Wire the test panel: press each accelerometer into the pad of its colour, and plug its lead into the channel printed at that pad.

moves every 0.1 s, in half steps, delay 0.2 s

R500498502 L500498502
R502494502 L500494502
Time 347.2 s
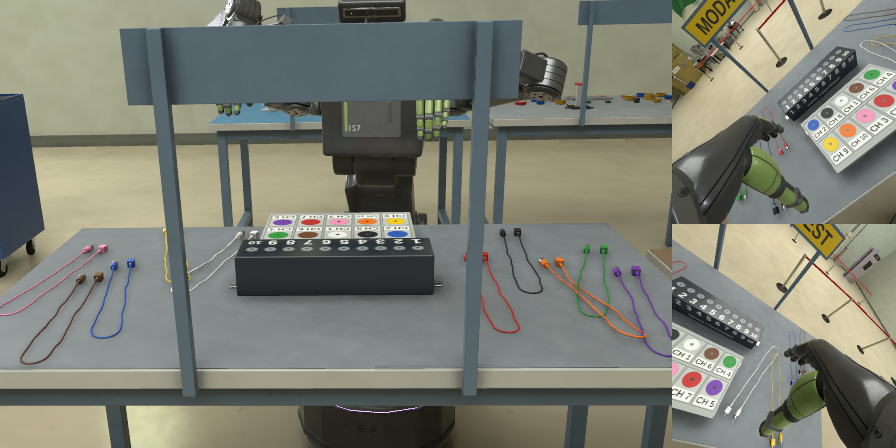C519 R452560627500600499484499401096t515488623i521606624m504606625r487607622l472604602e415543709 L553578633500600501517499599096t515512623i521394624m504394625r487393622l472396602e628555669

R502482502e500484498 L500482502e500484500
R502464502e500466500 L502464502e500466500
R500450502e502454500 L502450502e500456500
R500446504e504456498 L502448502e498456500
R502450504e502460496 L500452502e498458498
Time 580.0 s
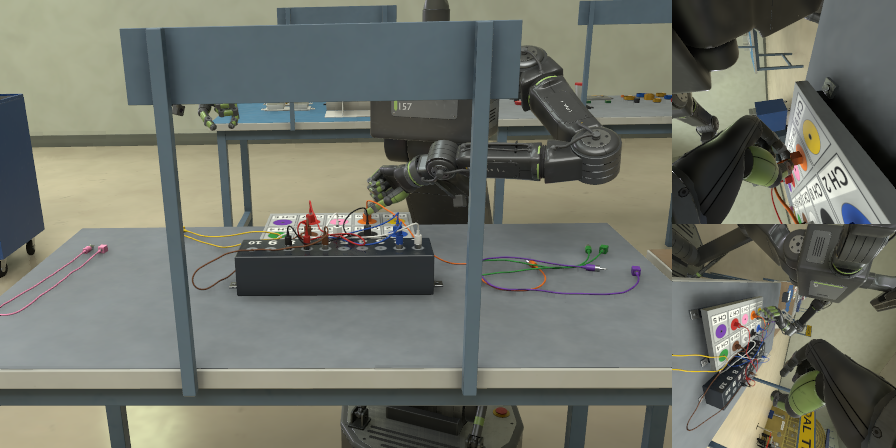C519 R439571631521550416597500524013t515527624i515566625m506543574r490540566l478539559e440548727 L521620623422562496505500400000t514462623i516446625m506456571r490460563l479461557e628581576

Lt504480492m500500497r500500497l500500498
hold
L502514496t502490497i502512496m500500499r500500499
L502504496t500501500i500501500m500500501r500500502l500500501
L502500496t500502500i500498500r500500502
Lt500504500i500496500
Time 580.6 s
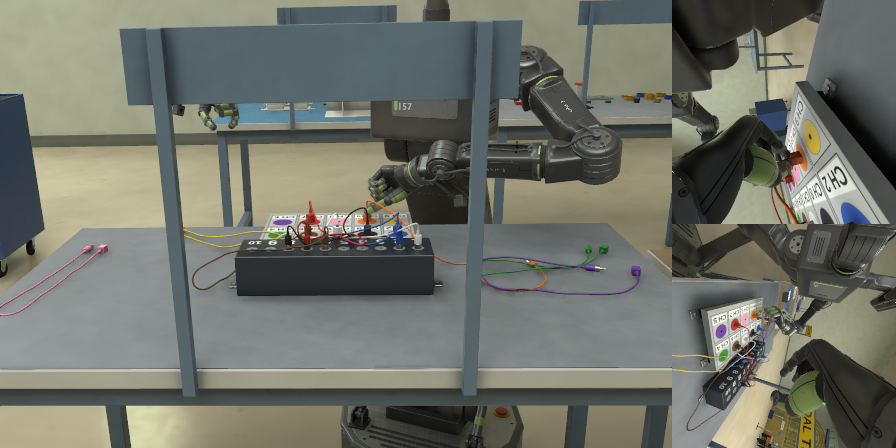C519 R439571631521550416597499524013t515527624i515566625m506543574r490540566l478539559e440548727 L521620623422563496505501400000t513462623i516445626m506456567r490460559l479460554e628581576

L510494499t500508500i499491499m500500502r500500502l500500502
L524484500t501507500i499490499m500501503
L540468503t501505501i499491499m500501504r500500502
L554452504t501502501i499497501r500500502l500500502
L556442504i500501501m500500502r500500502
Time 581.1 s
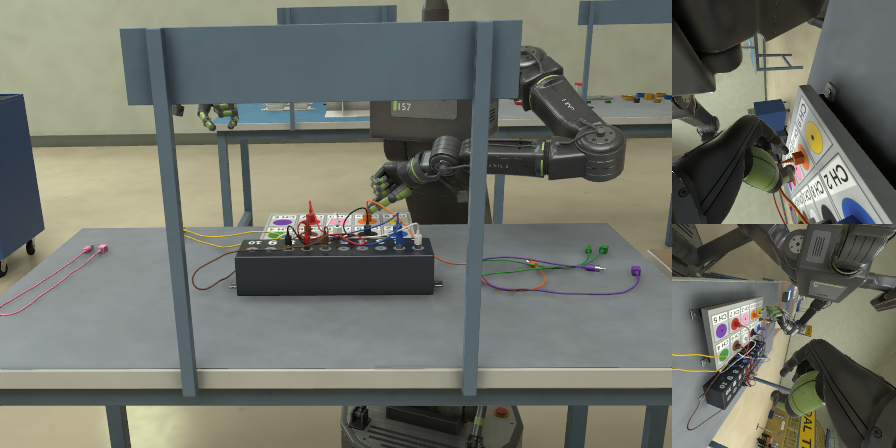C519 R439571631521550416597499524013t515527624i515566625m506543574r490540566l478539559e440548727 L524618622423564496505500400009t514470624i515436625m506457571r490460563l478460556e630580576

L548440504t501500500m500499502r500500502l500500502
L534448503r500500502
L522460502
L512474503l501501501e506482498
Le502490498
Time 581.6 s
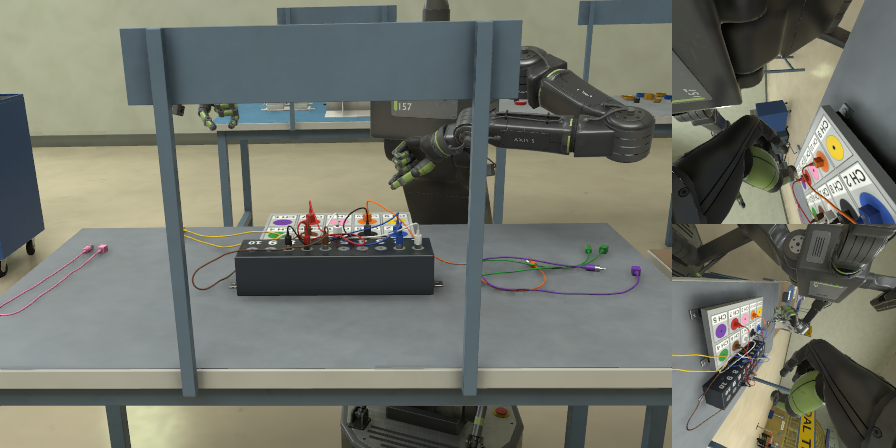C519 R439571631521550416597500524013t515527624i515566625m506543574r490540566l478539559e440548727 L535605623423564496505500400010t515471624i515435626m506457574r490460565l478460559e642571577

hold
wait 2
Lt500501500i499498500
Lt500510502i499488502
Lt500524502i499474501
Lt500535500i500466499
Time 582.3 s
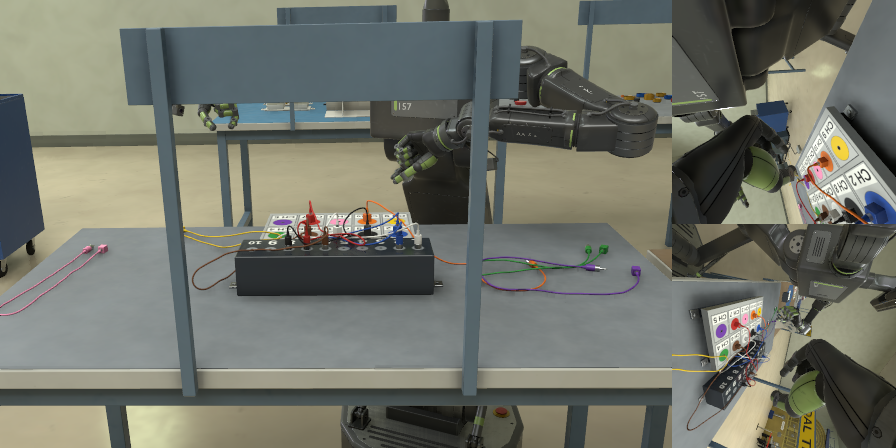C519 R439571631521550416597499524013t515527624i515566625m506543574r490540566l478539559e440548727 L537602623423564496505500400010t515471624i515435626m506456574r490460566l479461560e643569577

Lt500532497i501471496
hold
hold
hold
hold
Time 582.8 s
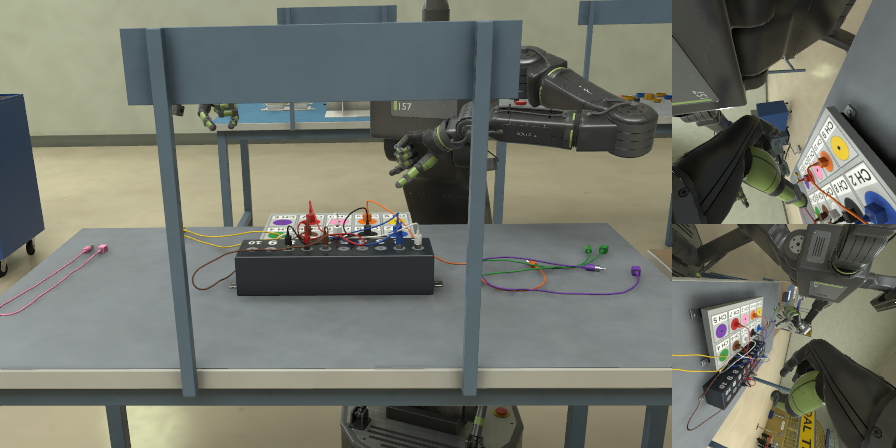C519 R439571631521550416597499524013t515527624i515566625m506543574r490540566l478539559e440548727 L537602623423564496505500400068t515510624i515397625m506456574r490460566l479461560e643569577

L517498487504494494500t501489501i500512501
L534498473511486487500
L551498458518480479500t500486501i500512500
L562498449524474474500t500490496i500511489
L569498441526472470500t499488489i500512484
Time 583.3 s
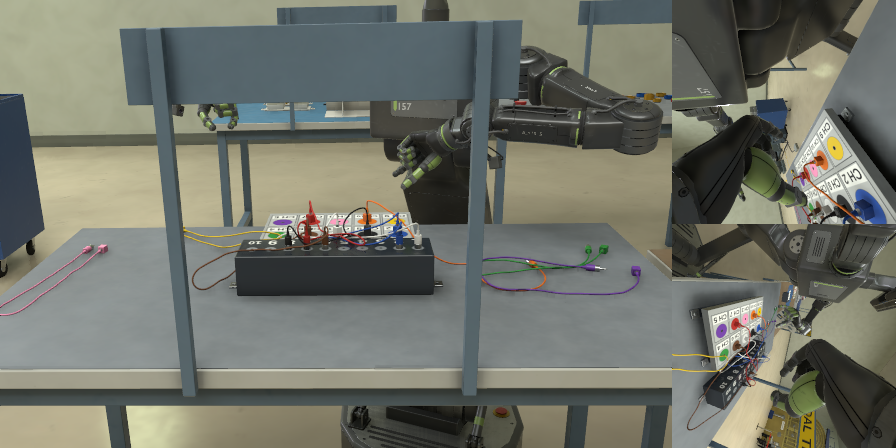C519 R439571631521550416597499524013t515527624i515566625m506543574r490540566l478539559e440548727 L540602620427568495510504401058t516504624i515406626m506456574r490460566l479461560e648567579

L571498437526470468500t501487483i501511484
L571498435527470466500t500490486i501509491
L571498435529470466500t501488492i501510497
L571500435528470468500t501490497i501506499e536472529
L571500435526468468500t501495499i501505500e526474524
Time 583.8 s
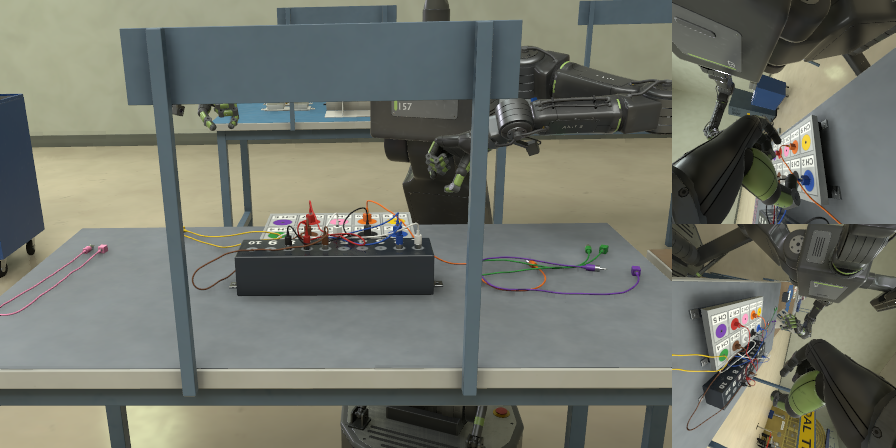C519 R439571631521550416597499524013t515527624i515566625m506543574r490540566l478539559e440548727 L559602604450586497539520410030t516485609i516424608m506456574r490460566l479461560e664560588

L571500435527468466500i500503500
L571502435527470466500
L569508437526470468500t500499500
L565516439526470468500t500500499i500501500
L556532446527470466500t500496499i501505499m500500498r500500499l500500499
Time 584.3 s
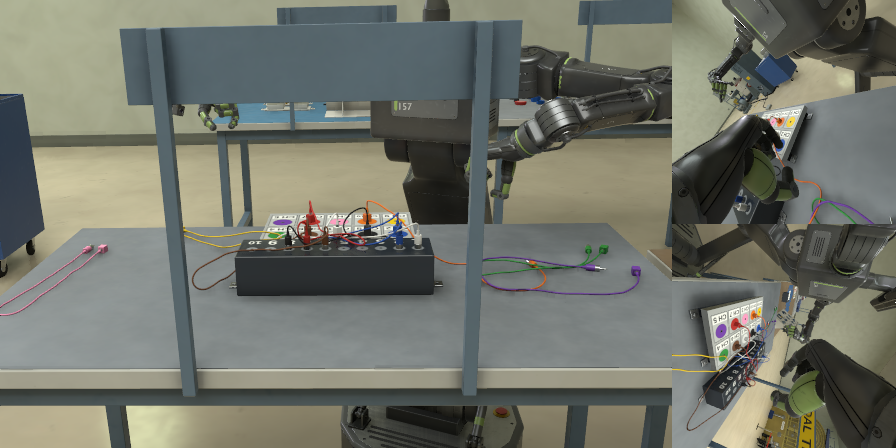C519 R439571631521550416597499524013t515527624i515566625m506543574r490540566l478539559e440548727 L579603587477597511569524432018t517477606i517432608m506456574r490460566l479461560e671554594

L550546452529470466500t500498499i500502499m500501500r499500500
L541564459527470466500t501493499i501506498m500500498r500500498l500499498
L533576464526470468500t500499501i499497501m500500501r500500501l500500501
L528578472524472470500r500500501l500500501e474518476
L524570478520478473500i499496501
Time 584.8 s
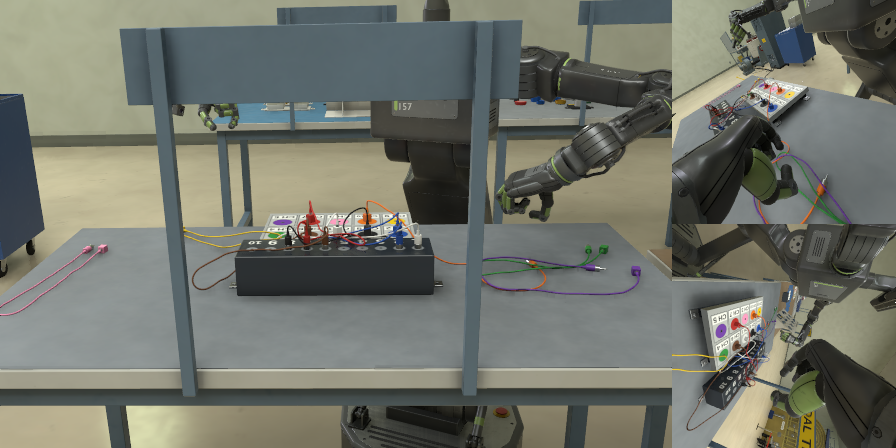C519 R439571631521550416597500524013t515527624i515566625m506543574r490540566l478539559e440548727 L594613573501594534591513461012t517473605i518436607m506457573r490460565l479461559e669556592

L515554487511486485500
L506538496502494494500t500501500
L502520500
hold
L502498500500500500500
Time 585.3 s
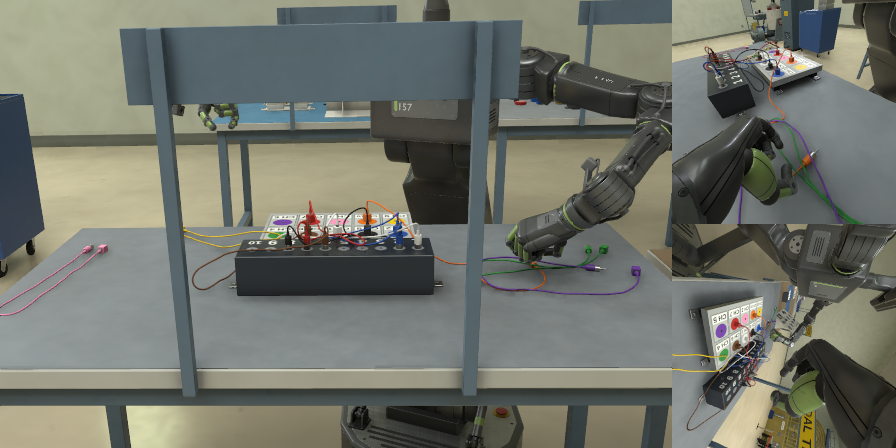C519 R439571630521550416597499524013t515527624i515566625m506543574r490540566l478539559e440548727 L599629569511586549598501478014t517473607i517433608m506456574r490460566l479461560e663561588

hold
hold
L500498502
hold
L503502512
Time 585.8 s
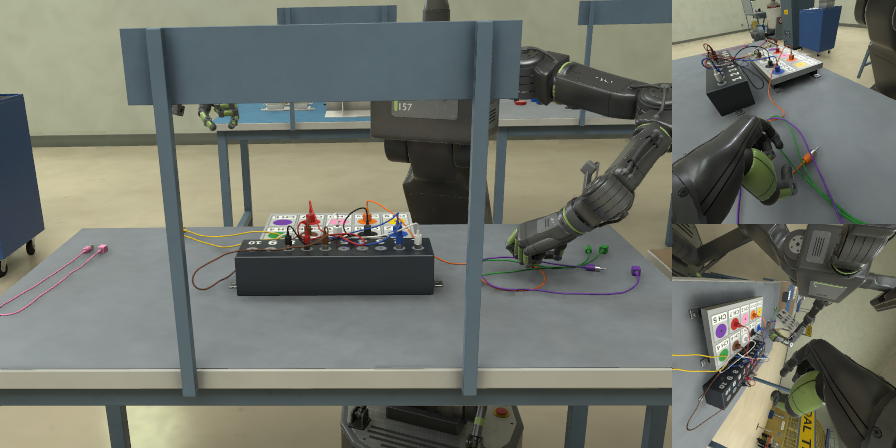C519 R439571631521550416597499524013t515527624i515566625m506543574r490540566l478539559e440548727 L599631569511586549598500478014t517474606i517432608m506456574r490460566l479461560e663562588

L506508531500502500500
L509514543
L509520545500502500500
L508524533
L505526518
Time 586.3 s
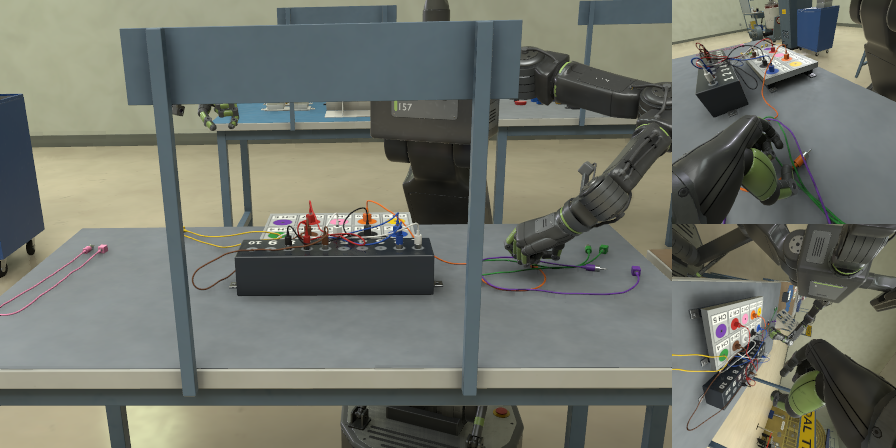C519 R439571631521550416597499524013t515527624i515566625m506543574r490540566l478539559e440548727 L600633574512586549597500477014t517474606i517432608m506456574r490460566l479461560e665562590

L504520506
L502514502
L500508500500496500500
L502504500500490500500
L504500500500484500500
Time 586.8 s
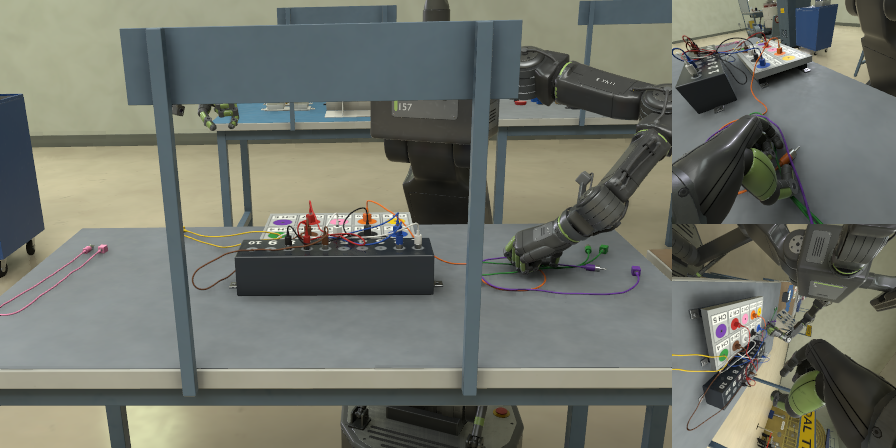C519 R439571631521550416597499524013t515527624i515566625m506543574r490540566l478539559e440548727 L601639578512586549597500477014t517474606i517432608m506456574r490460566l479461560e666563591

L502498502498478502500
L502498500498476502500
L502500498500476500500
L502502500500480500500
L502504500500486500500
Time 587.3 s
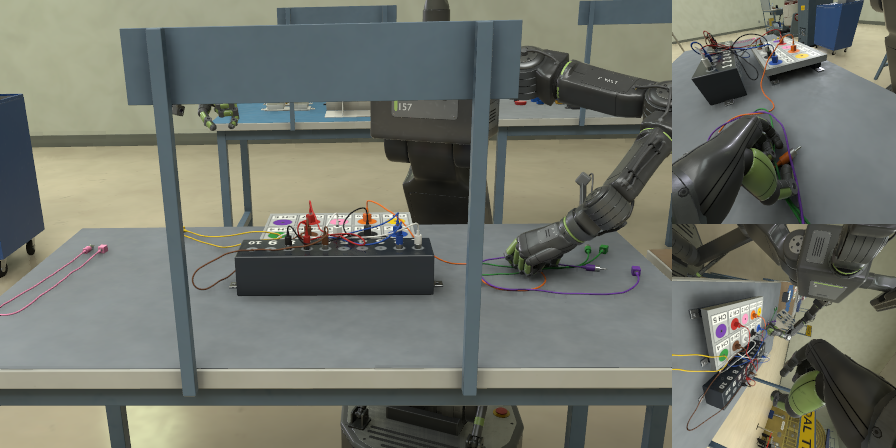C519 R439571631521550416597499524013t515527624i515566625m506543574r490540566l478539559e440548727 L601640578504587550600500492014t517474606i517432608m506456574r490460566l479461560e669562594

hold
L502502500500498500500
hold
hold
L502500502t500495500i500505500
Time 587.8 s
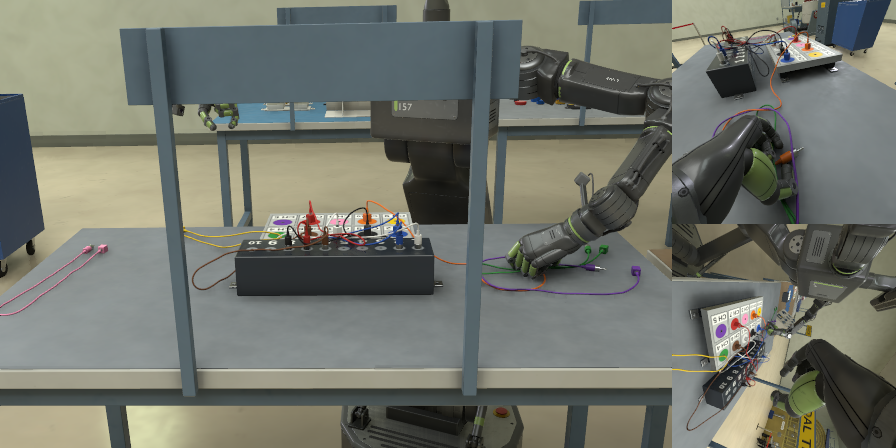C519 R439571631521550416597499524013t515527624i515566625m506543574r490540566l478539559e440548727 L601640578499587550600500503014t517474606i517433607m506456574r490460566l479461560e671561596

hold
hold
Li501505500
hold
Lt500502500i501505500
